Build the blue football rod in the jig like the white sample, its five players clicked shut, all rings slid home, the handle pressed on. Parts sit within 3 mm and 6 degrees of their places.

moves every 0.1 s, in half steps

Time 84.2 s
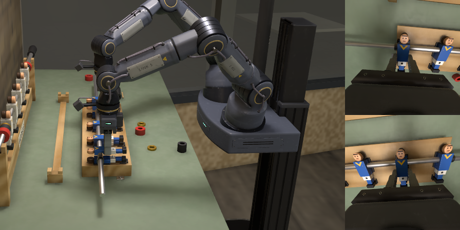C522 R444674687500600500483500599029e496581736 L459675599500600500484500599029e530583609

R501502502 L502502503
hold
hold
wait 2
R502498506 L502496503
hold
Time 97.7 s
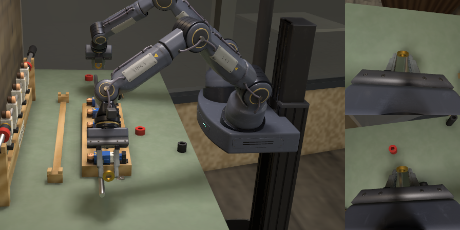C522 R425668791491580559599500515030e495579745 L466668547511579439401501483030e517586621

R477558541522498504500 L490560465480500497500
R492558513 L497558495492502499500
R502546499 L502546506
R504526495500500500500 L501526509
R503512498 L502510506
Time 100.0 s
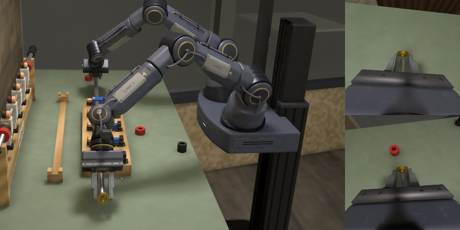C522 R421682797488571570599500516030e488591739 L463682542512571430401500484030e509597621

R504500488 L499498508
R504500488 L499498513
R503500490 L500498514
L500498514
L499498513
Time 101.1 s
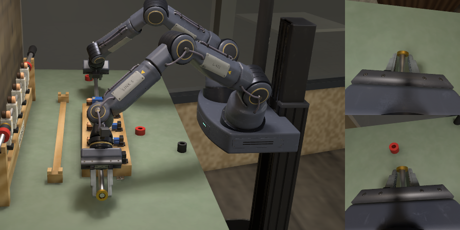C522 R422682794488570570599500516030e488591737 L462682545512571430401500484030e509596624

R511498450 L496496542
R513498432 L491496560
R515498418 L491498573e493486532
R516498415 L490498579
R516498412 L489498581
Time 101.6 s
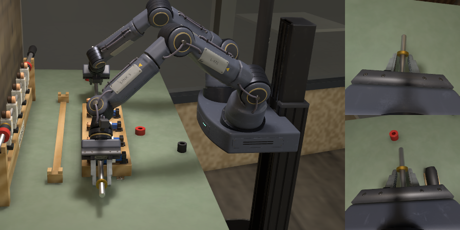C522 R425682775488570570599500516030e492590727 L460682562511571430401500484030e507591632

R516500412 L489498581
R517500410 L490498576
R518500411e514508468 L492498567
R516498412 L494498551
R515498414 L497498534500500500516
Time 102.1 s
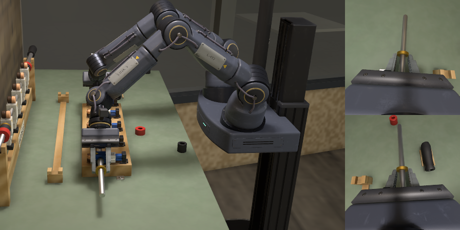C522 R429682751488570570599500516030e497592717 L457682580512571430401500484030e506589642

R516500415 L499498516
R515498425
R512498445
R506498464497500500516
R502500486
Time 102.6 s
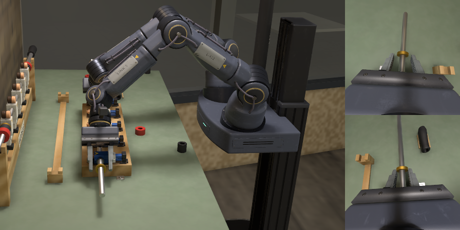C522 R432682734488571570599500516030e501595710 L456682582512571430401500484046e506589643

R502500496500500500500
hold
R502498503
hold
hold
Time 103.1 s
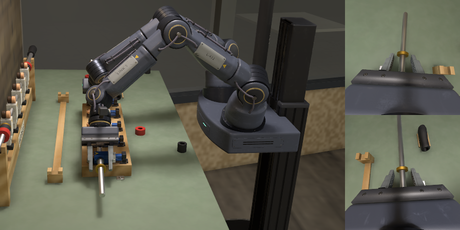C522 R432682733488571570599500516046e501595710 L456682581512571430401500484046e506589643

hold
R501488502 L502490503
R501474502 L502480503
R502452503 L503464500
R506440508497502500506 L503448500500500500506
R513438525490508500500 L501434502
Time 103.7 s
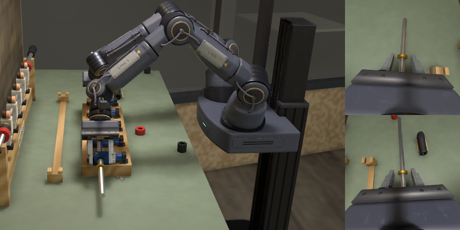C522 R432673734489571569599500516046e503590712 L456675581512571430401500484046e508585643

R522452548483514497500 L502430503
R531474578473522497500 L506434508504500502500
R542494600464530498500 L513442515510502503500
R550508614460534502500 L526462530518506502500
R551514616458534503500 L540486545530510504500
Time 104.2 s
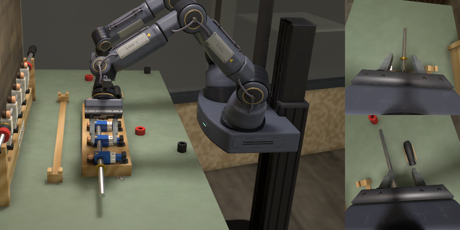C522 R441668755503587549600501494052e505573733 L459660585509576436401500486052e518574641

R548516616457534506500 L555508559540514504500
R546516617457536509500 L567522570550516504500
R545514615459536512500 L569528576553516502500
R544514616460536513500 L570528578553516502500
R542514617461536518500 L571528579553518499500
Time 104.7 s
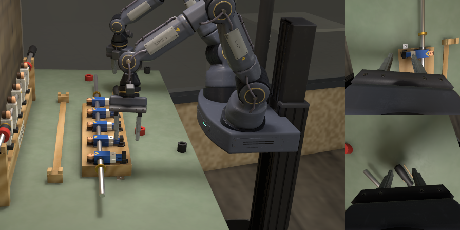C522 R453673786504599511592500462052e510565765 L475666603500596472400500500052e538563631

R543512622461536521500 L574528580555518498500
R540510619463536521500 L574526580554516496500
R540510621464536526500 L577526580555516495500
R537510621466536529500 L576522579556518492500
R538508625469536529500 L578522579555518491500
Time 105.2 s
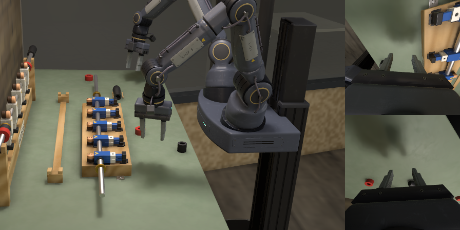C522 R462675814484597481577500436052e518567792 L493672622502599515401500515052e550562622

R539508627470536531500 L578520579555518488500
R535508622472536533500 L576520576552518487500e494526460
R535510622476536535500 L574522570550516487500
R532510614480532534500 L567522563544514486500
R527514593484526529500 L551522547533512488500
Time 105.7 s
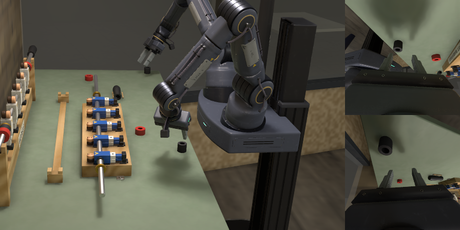C522 R471678847449580469552500415052e523580813 L513677642518581557405500530052e548569612

R520520567490520520500 L534522530521508492500
R513520540494512512500 L520520515511504495500
R507514517499506506500 L511516505
R502506503 L504508499
hold
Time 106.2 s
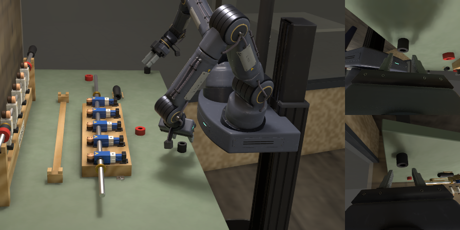C522 R474683860436571471541500409052e525588821 L519683648525571566406500535052e544574609

R503498498500500500500
hold
R502498499
hold
R500498497 L500500497
L502500496
L502500496
hold
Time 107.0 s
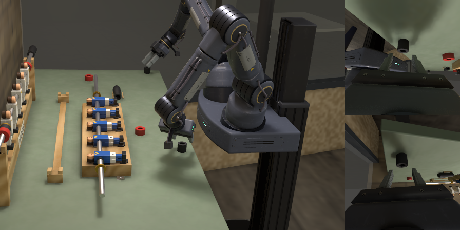C522 R474683860436571471541500409052e525588821 L519683648525571566406500535052e544574609

hold
R504504499 L502506499
R506512498 L502516499
R506526498 L503528498503500500500
R504534499 L503536498
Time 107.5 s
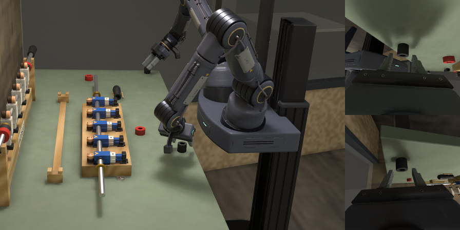C522 R475686860436571471541500409052e525590822 L519686648525570566406500535052e542576607

R504532499 L503532498
R504520499 L500520497
R503508500 L500510497
R502502499
hold
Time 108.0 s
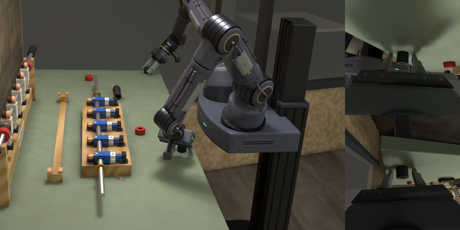C522 R475691860436571471541500409052e524593824 L519691647525570567406500535052e539580605

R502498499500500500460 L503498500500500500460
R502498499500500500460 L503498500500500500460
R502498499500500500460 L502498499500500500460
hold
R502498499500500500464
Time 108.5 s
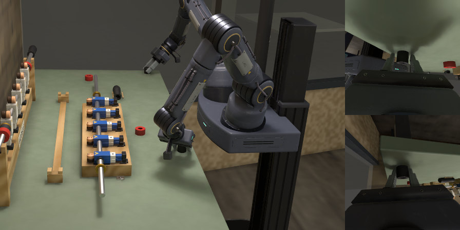C522 R475691860436571471541500409030e524593824 L519691647525570567406500535035e539580605

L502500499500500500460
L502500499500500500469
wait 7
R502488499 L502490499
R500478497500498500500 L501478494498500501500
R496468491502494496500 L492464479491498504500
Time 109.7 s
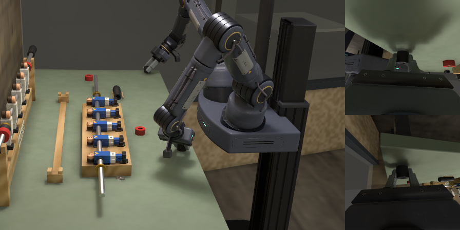C522 R475689860436571471541499409030e525592823 L519689647525571566406500535031e540578606

R488464479506488488500 L479460456483494507500
R475466461514478478500 L461464425473490510500
R463474448520470469500 L449472397462486512500
R453484438525462463500 L437480378453484514500
R446490431531456458500 L433484364448484513500
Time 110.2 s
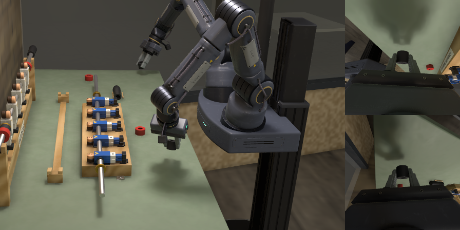C522 R467682849460587470561500421030e517583811 L507681625512588545403500526031e548568613

R444494432538456461500 L434486363447482511500
R444494435541456464500 L434484363447482511500
R442492433543456467500 L433482358444482511500
R439490435545454470500 L433482358443482506500
R439488438549454475500 L435482360443482503500
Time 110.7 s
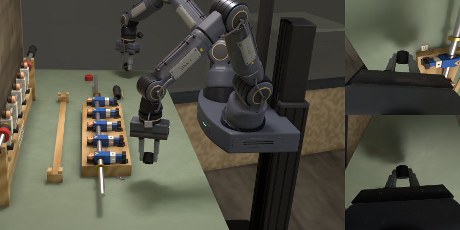C522 R453681833496600494585500448030e501580788 L491677592501600504401500511031e543568618

R436488438551456478500 L435480360443482503500
R433486437552456483500 L436478359442482502500e429536514
R430486439552456487500 L439478362443484499500
R430484439553456492500 L442480367444484498500
R430486439554456496500 L443486376446484497500
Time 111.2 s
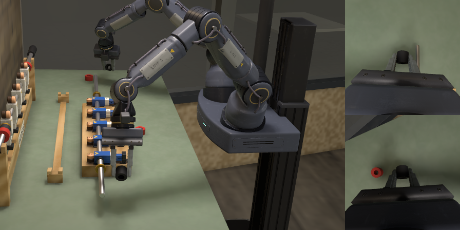C522 R435678817505591541599500487030e490584758 L474671555504589455400501494031e524579621

R439492445544462500500 L454506400456488497500
R451504452536470502500 L465528430468492496500
R469516463524480503500 L481546462480494497500
R484524474514488502500 L490554490489496498500
R495522486506494501500 L499544506
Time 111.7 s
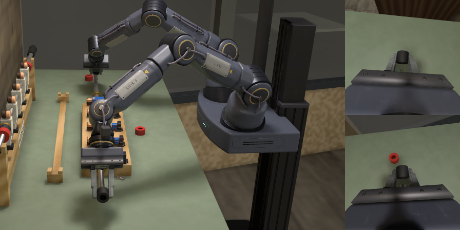C522 R421679803489571569599500516030e487594736 L464678535512571431401501484031e508598622

R503518493 L500526510
R503510498 L503510508
L502504503
hold
hold
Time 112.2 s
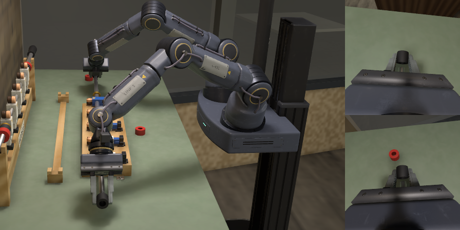C522 R421682802489571569599500516030e486595735 L464682536512571431401501484031e507600622

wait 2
R504498502 L502496503
L503496505
R502500503
R502500503
hold
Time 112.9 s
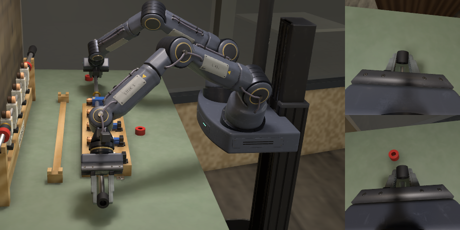C522 R421682803489571569599500516030e486595735 L464682537512571431401501484031e507599623

hold
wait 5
R502498496501500502500 L501496504
R501498492 L499496508
R502498489 L499496513
R502498489 L500498514501500502500
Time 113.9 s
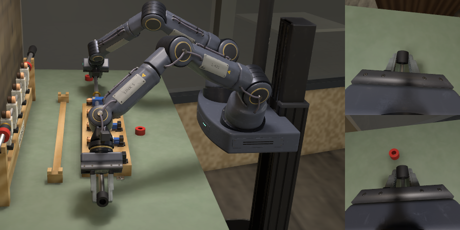C522 R421682801488571570599500516030e487595734 L463682538512571431401501484031e507599624

R504500488 L500498514
R505500489 L501498512
L500498507
hold
hold
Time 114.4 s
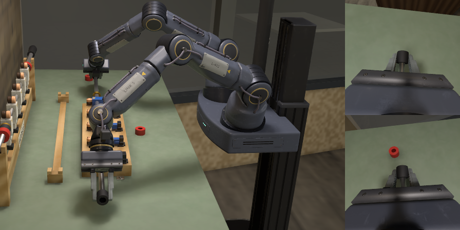C522 R421682799488571570599500516030e487595732 L463682540511572431401500484031e507598625

R503498490 L499498516
R505498477 L496498530
R509498454 L493498552
R512498437 L491498570
R514498424 L490496583
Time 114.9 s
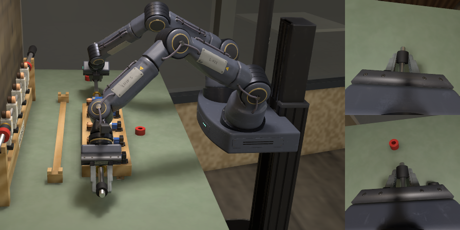C522 R423682788488571570599500516030e490595727 L461682552511572431401500484031e505595631

R515498418 L489496589
R516498415 L489498589
R516498415 L491498580
R516498415 L494498561e498494528
R514498416 L496498540500500500515e498498514
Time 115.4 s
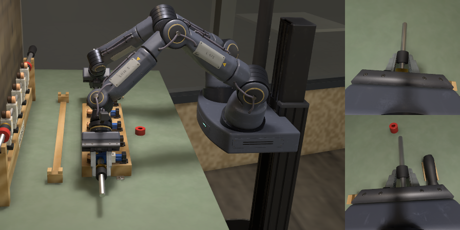C522 R427682765488571570599500516030e497595715 L458682572511571431401500484031e504591644

R515498418500502500500
R515498418 L500498507
R515498421
R513498429
R511498446
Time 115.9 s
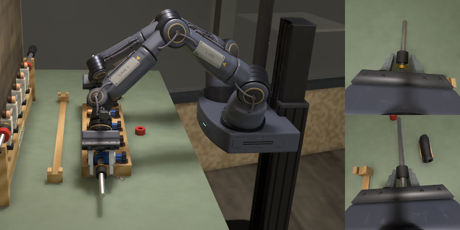C522 R430682744489570570599500516030e502597706 L458682573511571431401500484046e504590645

R507498468500500500516
R504498485
hold
hold
hold
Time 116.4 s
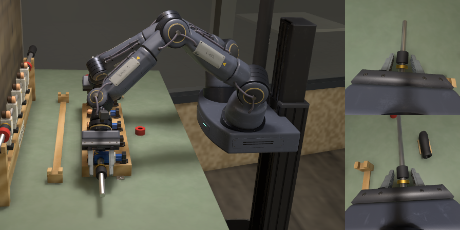C522 R431682741489570570599500516046e503598704 L458682573511571431401500484046e504590645

R502500503
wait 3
R501490502 L501488502
R501478502 L501474502
R503458500 L502452503
R503444505498500501512 L504436509503500500512
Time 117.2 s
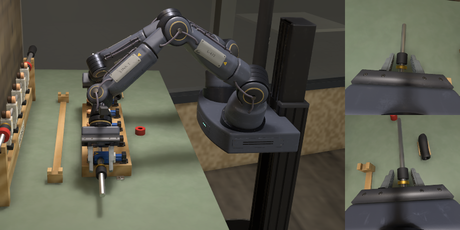C522 R431678741489570570599500516046e505595705 L458677573511571431401500484046e506587645

R499436516492504499500 L509430530511498502500
R498436531483512497500 L514434554522496504500
R493450556470522496500 L521448588536494506500
R489466574459528497500 L527464613546492509500
R482476592447534501500 L529472634554490511500
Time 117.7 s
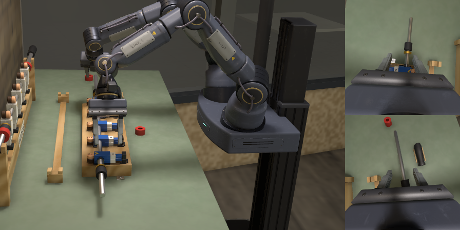C522 R429664752499584555600500501058e502583721 L462662591509587451402499480058e520572643

R481484597442536505500 L531478640557490511500
R479486601443538509500 L532482644559490514500
R478488599442538512500 L532490644559488517500
R475500596443538516500 L529504641558488515500
R474514595446538521500 L527518638558490515500
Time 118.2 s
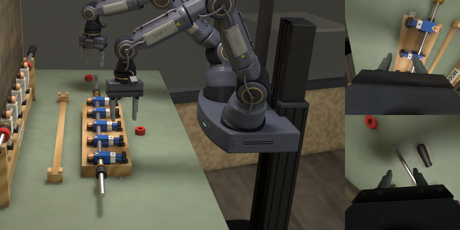C522 R423661775503600509595500470058e494578757 L469659624500600497404499472058e538561637

R472528591450536523500 L526532636557490518500
R472538591453536526500 L526540633556490519500
R470544595453536531500 L527546635556490519500
R470546595456536531500 L526546629554490521500
R469548591460534533500 L523548611547490518500
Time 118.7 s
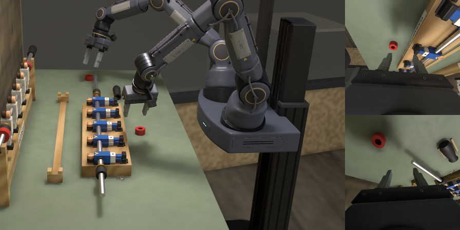C522 R414671803472589465578500438058e493588786 L476669664481585548407500463058e542563628

R473550586464532533500 L521552591539492517500e464558425
R479542567474524529500 L516550560525494511500e462566426
R486540549481518521500 L510548535516496506500
R492528523491510511500 L505536514510498503500
R499522508496506505500 L505526504
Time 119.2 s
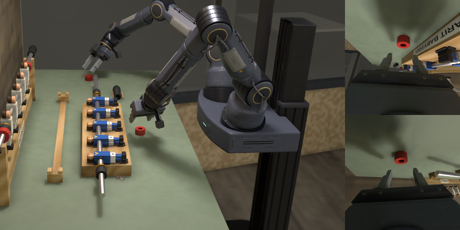C522 R409681819447572455564500423058e494602804 L479681679471572564409500459058e533577613

L503510498
R503504498
L502500499
hold
hold
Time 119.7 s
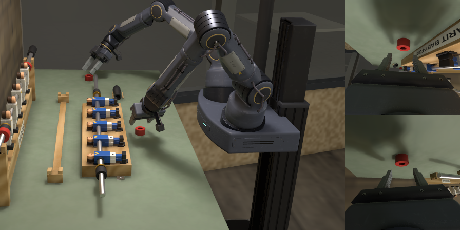C522 R408683819445571455563500422058e494602804 L479683679471571564409500459058e533579611

hold
R503496498
R502496496 L502500496
hold
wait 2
R504504499 L502506499
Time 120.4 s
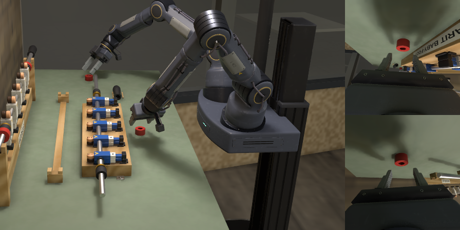C522 R408683819445571455563500422058e494602804 L479683679471571564409500459058e533579611

R504514499 L502516499
R502526499 L502528499
R502534499 L503534500
R503530500 L502530499
R503518500 L502518499
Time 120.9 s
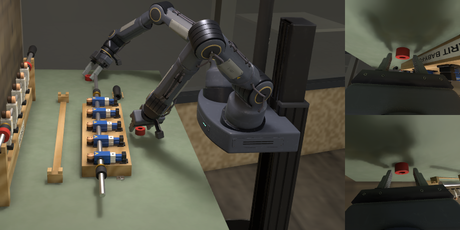C522 R408690819445571455563500422058e493606805 L479689679471571564409500459058e529586607

L503510498
hold
hold
R502498499500498500460 L503498500500500500460
R502498499500498500460 L503498500500500500460
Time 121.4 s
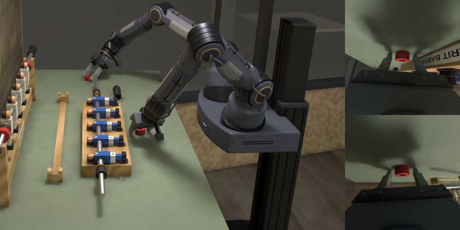C522 R408691819445571455564500423058e493607805 L479691679471571564409500459058e528587606

R503498498500500500460 L503498500500500500460
R503498498500500500460
R502498499500500500463 L502500499500500500460
L502500499500500500490
L502500499498500501490
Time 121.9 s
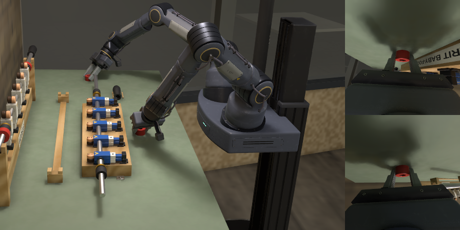C522 R408691819446571455564500423037e493607805 L479691679471571564409500459036e528587607

L502500499498500501490
L502500499500500500500
hold
hold
hold
hold
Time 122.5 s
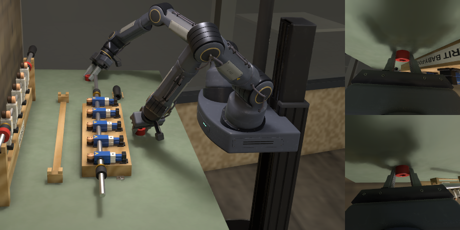C522 R409691819446571455564500423037e493607805 L479691679471571564409500459036e528587607

R502490499 L502488499
R503482498 L502476496
R503470498503498498500 L502456489497500500500
R507462495507496495500 L499444474493502497500
R507464490512488489500 L496440446484504494500
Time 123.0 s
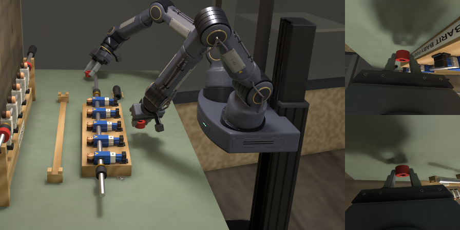C522 R409686819448573456565500424037e494604804 L479683676472573563409500459036e533577613

R512470486516482481500 L494442419476504490500
R514482482524478475500 L491452391468506486500
R518490480532474472500 L489460368461508483500
R519494479535470470500 L489464358458506483500
R520494480536470472500 L488466356457506484500
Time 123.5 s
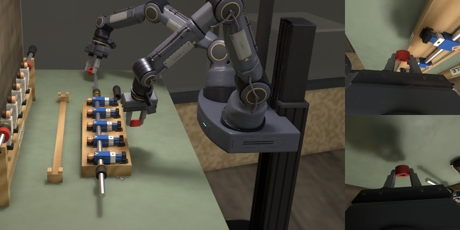C522 R413682814478592469581500442037e488601793 L476670644486592536406499465036e542563628

R519494482539470475500 L487464357457508484500
R519494482540468477500 L486464353456508483500
R518494484539470479500 L488470356457508484500
R517492486542470483500 L488478356456508487500
R516490484543470484500 L487490354455508488500
